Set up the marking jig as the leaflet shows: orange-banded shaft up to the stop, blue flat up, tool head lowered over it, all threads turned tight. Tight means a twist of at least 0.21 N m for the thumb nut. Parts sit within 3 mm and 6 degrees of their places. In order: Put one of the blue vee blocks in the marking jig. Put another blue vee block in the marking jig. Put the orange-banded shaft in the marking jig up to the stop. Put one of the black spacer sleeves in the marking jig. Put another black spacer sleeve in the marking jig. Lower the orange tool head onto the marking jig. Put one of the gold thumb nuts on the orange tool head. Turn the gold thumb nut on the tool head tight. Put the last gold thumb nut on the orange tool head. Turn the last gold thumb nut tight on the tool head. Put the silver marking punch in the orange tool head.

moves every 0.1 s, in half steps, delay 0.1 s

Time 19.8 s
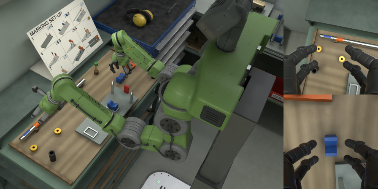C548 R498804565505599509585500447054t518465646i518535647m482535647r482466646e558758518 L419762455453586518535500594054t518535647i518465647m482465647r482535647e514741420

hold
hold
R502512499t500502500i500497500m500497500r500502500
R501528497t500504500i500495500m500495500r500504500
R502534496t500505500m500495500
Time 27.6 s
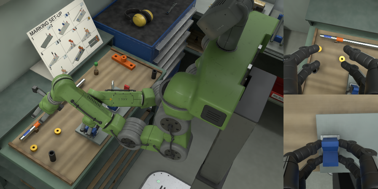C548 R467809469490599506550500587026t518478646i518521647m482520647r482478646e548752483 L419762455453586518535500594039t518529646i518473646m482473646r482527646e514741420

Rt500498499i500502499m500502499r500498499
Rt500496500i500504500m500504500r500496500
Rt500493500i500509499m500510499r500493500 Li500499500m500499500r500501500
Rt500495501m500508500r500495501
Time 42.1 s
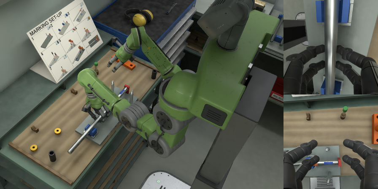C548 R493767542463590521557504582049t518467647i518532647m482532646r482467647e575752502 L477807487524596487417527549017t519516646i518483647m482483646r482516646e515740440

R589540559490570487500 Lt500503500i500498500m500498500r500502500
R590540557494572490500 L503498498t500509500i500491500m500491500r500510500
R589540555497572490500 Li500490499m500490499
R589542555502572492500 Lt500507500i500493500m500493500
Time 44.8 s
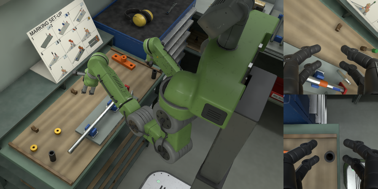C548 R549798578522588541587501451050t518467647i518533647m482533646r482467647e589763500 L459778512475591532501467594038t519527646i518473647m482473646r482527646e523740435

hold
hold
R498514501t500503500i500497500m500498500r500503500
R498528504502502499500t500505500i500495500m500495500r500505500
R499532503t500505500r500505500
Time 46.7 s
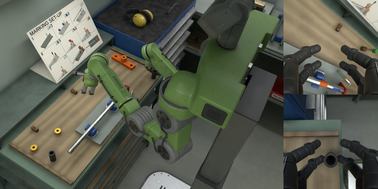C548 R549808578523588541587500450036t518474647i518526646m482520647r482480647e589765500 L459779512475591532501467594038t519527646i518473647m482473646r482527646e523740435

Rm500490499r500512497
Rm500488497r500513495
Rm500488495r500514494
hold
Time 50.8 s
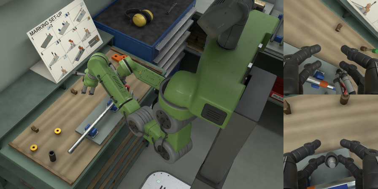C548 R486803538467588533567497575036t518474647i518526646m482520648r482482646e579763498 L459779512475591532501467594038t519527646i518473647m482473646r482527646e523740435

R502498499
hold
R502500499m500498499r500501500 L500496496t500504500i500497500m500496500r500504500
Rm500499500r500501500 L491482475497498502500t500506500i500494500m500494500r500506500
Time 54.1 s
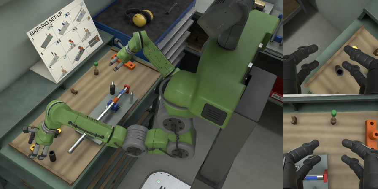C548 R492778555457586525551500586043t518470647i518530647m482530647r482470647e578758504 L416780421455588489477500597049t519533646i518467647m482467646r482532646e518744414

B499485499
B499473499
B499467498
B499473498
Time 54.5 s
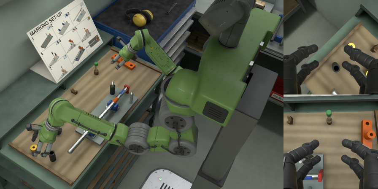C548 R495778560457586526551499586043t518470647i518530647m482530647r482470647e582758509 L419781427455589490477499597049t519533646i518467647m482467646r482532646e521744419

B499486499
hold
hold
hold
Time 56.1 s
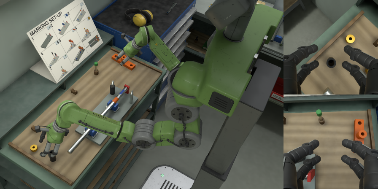C548 R499778566457586526551500586043t518470647i518530647m482530647r482470647e586758515 L423794431455589489475499597049t519533646i518467647m482467646r482532646e527748425

hold
hold
hold
L504512502t500499500i500502500m500502500r500498500
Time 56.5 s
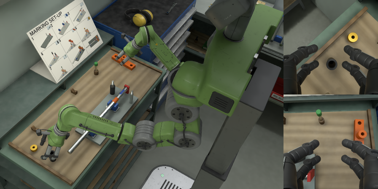C548 R499778566457586526551500586043t518470647i518530647m482530647r482470647e586758515 L423798431455588489475499597049t519533646i518467647m482467646r482532646e528750424

L506526506498500501500t500496500i500505500m500505500r500496500
L505530504
L504530502t500496500i500505500m500505500r500496500
L503526501500500500500t500499500i500501500m500501500r500499500
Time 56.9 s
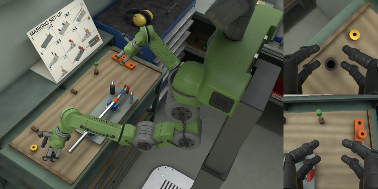C548 R499778566457586526551500586043t518470647i518530647m482530647r482470647e586758515 L424804432454588488475500597042t519529646i518471647m482471647r482529646e528752425

L502520499t500494499i500510498m500510498r500490498
L502510499t500499500i500502500m500501500r500499500
Lt500495499i500508498m500508498r500493498
Lt500501501i500497501m500497501r500502501
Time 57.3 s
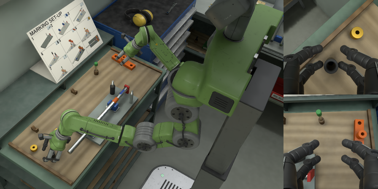C548 R499778566457586526551500586043t518470647i518530647m482530647r482470647e586758515 L424808432455588488475500597033t519526646i518477646m482477646r482524645e528753425

Lr500502501
Lm500504501r500495501
Lr500494501
hold
Lr500495500
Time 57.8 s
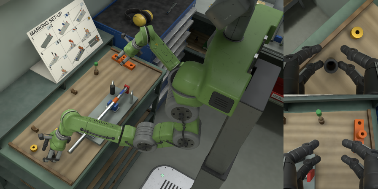C548 R499778566457586526551500586043t518470647i518530647m482530647r482470647e586758515 L424808432454588488475500597036t519526647i518474647m482479647r482521646e528753425

Lm500504500r500492499
Lm500506500r500490498
Lm500508499r500488497
Lm500510498r500487497
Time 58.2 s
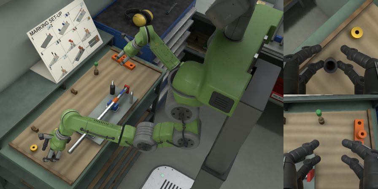C548 R500778566457586526551500586043t518470647i518530647m482530647r482470647e586758515 L424808432454588488475500597036t519526647i518474647m482480647r482519647e528753425

Lm500511496r500487496
Lm500513495r500487495
hold
hold
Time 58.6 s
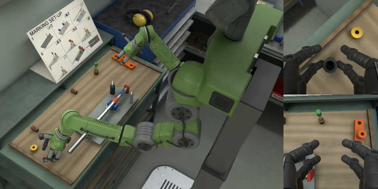C548 R500778566457586526551500586043t518470647i518530647m482530647r482470647e586758515 L424808432454588488475500597036t519526647i518474647m482480648r482519648e528753425

L502470499
L504436502
L510408517500504500500
L522400538500508500500
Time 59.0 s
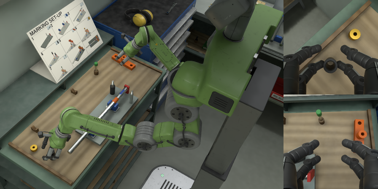C548 R499778566457586526551500586043t518470647i518530647m482530647r482470647e586758515 L424802432454588488475500597036t519526647i518474647m482481647r482519647e529751425

L537418568500512500500
L550444594500518500500
L554462605500520500500
L558472608500522500500
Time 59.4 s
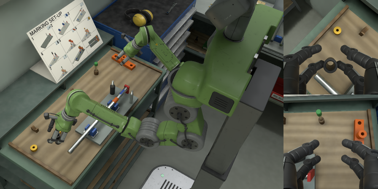C548 R499778566457586526551500586043t518470647i518530647m482530647r482470647e586758515 L431785445453588492484500599036t519526647i518474647m482481647r482519647e532747427

L561480606502522499500
L563482605502522499500
L570482601502522499500
Re498502501 L578480598502522499500e519488510
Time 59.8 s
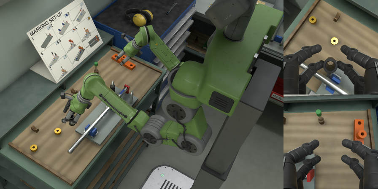C548 R499778566457586526551500586043t518470647i518530647m482530647r482470647e586758515 L444781469453588499500501600036t519526647i518474647m482481647r482519647e537747429

L582482593502522499500
L588484588502522499500
L592482583502522499500
L596482578502522499500
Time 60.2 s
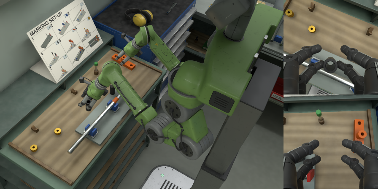C548 R499778566457586526551500586043t518470647i518530647m482530647r482470647e586759515 L462778489453588507516500599036t519526647i518474647m482481647r482519647e542745431

L600482574501522497500
L604484567499522498500
L605484566502520499500e515502510
L606484563502520499500e513502515
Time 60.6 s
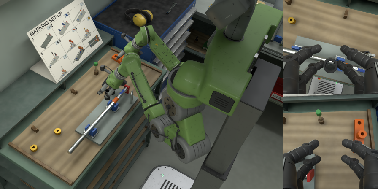C548 R500778566457586526551500586043t518470647i518530647m482530647r482470647e586759515 L483775505455588514531501595036t519526647i518474647m482481647r482519647e546744432

L603488563501520497500e513498518
L597494559501518497500e509496520
R502500499 L573514543502514499500
L545528525502510499500
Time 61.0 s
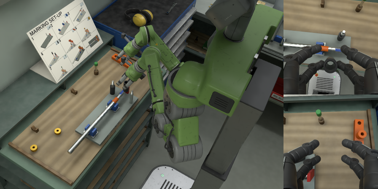C548 R500778566457586526551500586043t518470647i518530647m482530647r482470647e585759515 L503773517457588520543501590036t519526647i518474647m482481647r482519647e549744435

L522522510
hold
hold
hold
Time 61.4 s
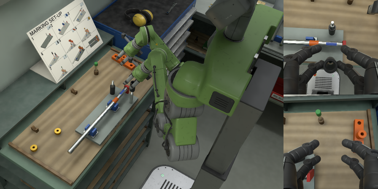C548 R500778566457586526551500586043t518470647i518530647m482530647r482470647e585759515 L511777522459588522548500588036t519526647i518474647m482481647r482519647e550746436

L503510498
L503522498
L502530499
L502534499
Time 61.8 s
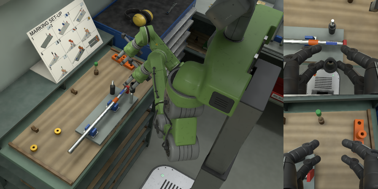C548 R500778566457586526551500586043t518470647i518530647m482530647r482470647e586759515 L511780522459588522548500588036t519526647i518474647m482481647r482519647e550747435

L501544497501500502500
L501552497
L501562497
L501568497
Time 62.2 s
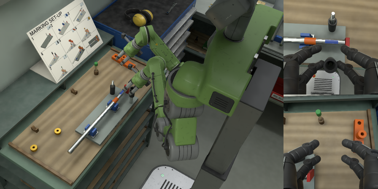C548 R500778566457586526551500586043t518470647i518530647m482530647r482470647e586759515 L511789522458588522548500588036t519526647i518474647m482481647r482519647e550751434

L503556498
L503536498
L501516497
hold
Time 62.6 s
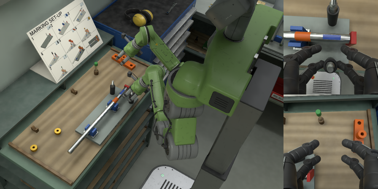C548 R500778566457586526551500586043t518470647i518530647m482530647r482470647e586759515 L512802523458588522548500588036t519526647i518474647m482481647r482519647e550755433

hold
hold
R503514526497502495500t500495500i500505500m500505500r500495500 Lm500501500r500499500
R503530556493504488500t500489500i500511500m500511500r500489500 Lm500501500r500499500
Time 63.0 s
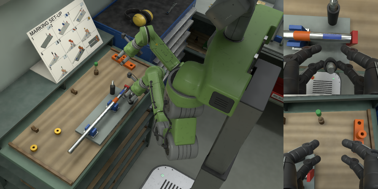C548 R500778566457586526551500586043t518470647i518530647m482530647r482470647e586759515 L511803522458588523548500588036t519526647i518474647m482481647r482519647e550755432

R499546586488506484500t500488500i500512500m500512500r500488500 Lt500501500i500499500m500499500r500501500
R499558607486508480500t500492500 L500496500t500502500i500498500m500499500r500501500
R503562614487508478500m500504500 L500478500t500503500i500497500m500498499r500502499
R504562606488508479500 L502454499t500504500i500496500m500497499r500502499
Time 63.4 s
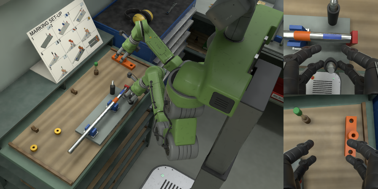C548 R500788584469593519555501584065t518459647i518540647m482541647r482459647e576755526 L511803522458588523548500588037t519527647i518474647m482479648r482521648e550755432

R503558577493506483500 L501428497i500496500m500492499r500508499
R503550545497504490500 L490412499500502500500t500501500i500499500m500492500r500508500
R503528517 L451424508500510500500t500499500m500494500
L411448514500518500500r500503500
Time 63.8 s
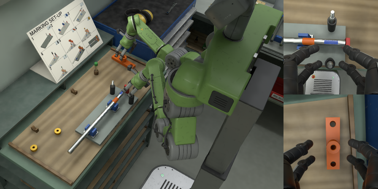C548 R501802602482597513558500581067t518458647i518542647m482542647r482458647e567749540 L510788523458588524549500587045t519531647i518470647m482473647r482527647e550751434

L389464520500522500500
L384472523500524500500
L382474524501524502500
L385476525502524503500
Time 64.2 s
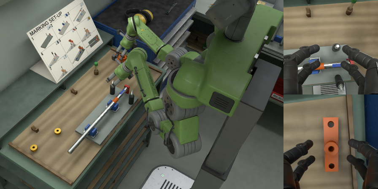C548 R501803602481597513558500581067t518458647i518542647m482542647r482458647e567750540 L492780527462588528560500580043t519530647i518470647m482470647r482530647e542747443

L389478523505522504500
L398482520505520504500
L422500513504516502500
L448516507502510503500
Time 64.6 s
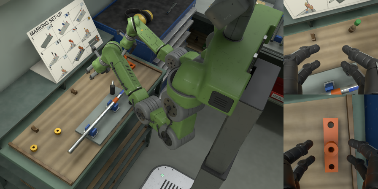C548 R501803602481597514558500581067t518458647i518542647m482542647r482458647e567750540 L467776534467587536573500568043t519530647i518470647m482470647r482530647e529742452

L476514502
hold
L503500498
hold
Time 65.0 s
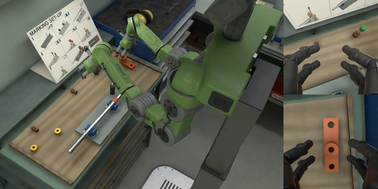C548 R501803602481597514558500581067t518458647i518542647m482542647r482458647e568750539 L457778536468587538577500564043t519529647i518470647m482470647r482530647e525741453

hold
hold
L500500496
L500500496
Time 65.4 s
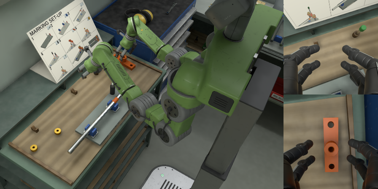C548 R501803602481597514558500581067t518458647i518542647m482542647r482458647e567750540 L457778536468586538577501564043t519529647i518470647m482470647r482530647e525741453

hold
hold
R504520500500502500500t500506500i500494500m500494500r500505500
R505542501t500511500i500489500m500489500r500511500
R504546500t500512500i500488500m500488500r500512500
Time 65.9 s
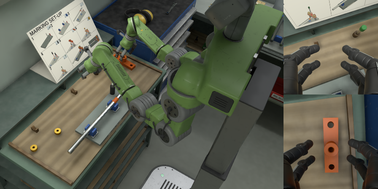C548 R501805602482597514559500581066t518459647i518541647m482541647r482458647e568750540 L457778536468586538577501564043t519529647i518470647m482470647r482530647e525741453

R502542496500500500500t500512500i500488500m500488500r500512500
R502538496t500511500i500489500m500489500r500512500
R501530497t500509498i500487497m500487497r500513497
R501516497t500517494i500475491m500474491r500527491
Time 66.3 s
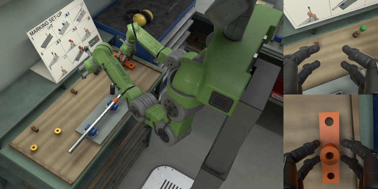C548 R502815603482598513559500581037t518474647i518527647m482527647r482472647e568752540 L457778536468586538577501564043t519529647i518470647m482470647r482530647e525741453

Ri500479492m500477491r500523491
Ri500478492m500476491r500523491
Rt500517494i500478492m500475490r500524491
Ri500477492m500474490r500525490
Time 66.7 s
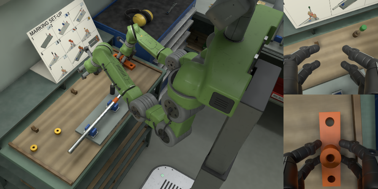C548 R501816603481597514559500581031t518476646i518523645m482525646r482475646e568753540 L457778535468586539577501564043t519529647i518470647m482470647r482530647e525741453

Rt500518494i500477492m500473490r500527490
Rt500518494m500472489r500527489
Ri500477491m500472488r500529488
Rt500515494i500475490m500471487r500530487
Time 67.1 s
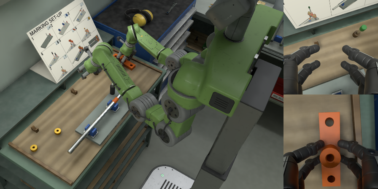C548 R501815603480597514559500581024t519481644i518521644m482524646r482474646e568753539 L457778535468586539577501564043t519529647i518470647m482470647r482530647e525741453

Ri500474490m500470487r500531487
R503506498t500516494i500473489m500469486r500532486
R503482498
R504450495i500474490m500470487
R501412478t500515494i500475489m500471487r500531487
R502394452t500514494i500477490m500472488r500529488
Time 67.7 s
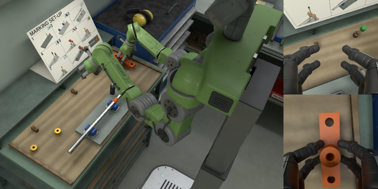C548 R502814603481597514559500581024t519481645i518521645m482524646r482474646e568752539 L457778536468587538577501564043t519529647i518470647m482470647r482530647e525741453

R502408420500498500500i500478490m500474489r500527489
R502432395499496498500t500512495i500479491m500475490r500526490
R501452382499494498500
R500460380499494498500i500480492m500476491
